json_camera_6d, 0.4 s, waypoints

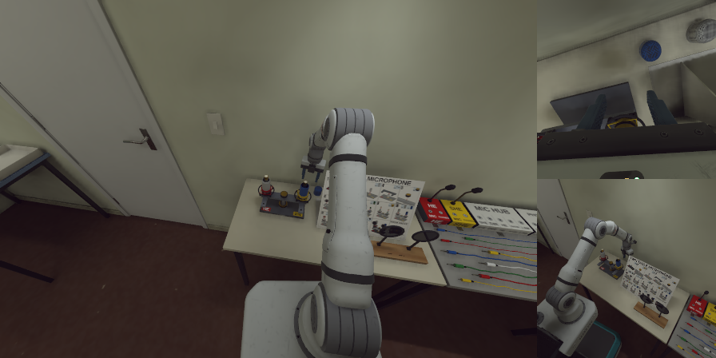R 218 -5 961, 0 70 71, 93 25 -25, 59. Base. Camera 849, 0 -69 -72
{"arm": {"position": [0.218, -0.005, 0.961], "rotation": [0.355, -0.662, 0.660, 0.935, 0.255, -0.247], "gripper": 0.059}, "base": [0.000, 0.000, 0.000]}

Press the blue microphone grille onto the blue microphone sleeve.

{"arm": {"position": [0.290, 0.030, 1.027], "rotation": [0.635, -0.588, 0.501, 0.772, 0.461, -0.438], "gripper": 0.059}, "base": [0.000, 0.000, 0.000]}
